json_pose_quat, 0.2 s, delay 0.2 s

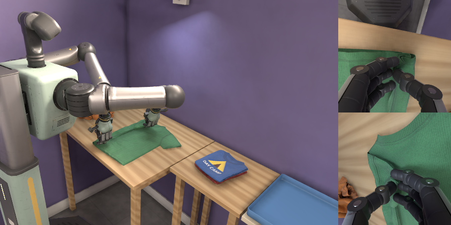R 599 -155 54, 24 51 -82, -26 -78 -56, 0, tips 0 -6 143, 23 3 145, 0 12 147, -23 3 144. L 308 -66 33, 2 24 -97, 10 97 24, 0, tips 0 6 143, 23 -2 144, 0 -11 147, -23 -4 144. Base. Camera -514 -985 788, 77 47 -43, 55 -84 6
{"right": {"position": [0.599, -0.155, 0.054], "rotation": [0.285, -0.941, 0.164, -0.080], "gripper": 0.000, "thumb": [0.000, -0.006, 0.143], "index": [0.023, 0.003, 0.145], "middle": [0.000, 0.012, 0.147], "ring": [-0.023, 0.003, 0.144]}, "left": {"position": [0.308, -0.066, 0.033], "rotation": [0.006, 0.049, 0.991, 0.122], "gripper": 0.000, "thumb": [0.000, 0.006, 0.143], "index": [0.023, -0.002, 0.144], "middle": [0.000, -0.011, 0.147], "ring": [-0.023, -0.004, 0.144]}, "base": [0.000, 0.000, 0.000]}

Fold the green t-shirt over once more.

{"right": {"position": [0.598, -0.169, 0.040], "rotation": [0.298, -0.934, 0.177, -0.083], "thumb": [0.000, 0.000, 0.141], "index": [0.023, 0.003, 0.144], "middle": [0.000, 0.003, 0.144]}, "left": {"position": [0.307, -0.071, 0.029], "rotation": [0.009, 0.048, 0.991, 0.128], "thumb": [0.000, 0.001, 0.141], "middle": [0.000, -0.002, 0.144]}}
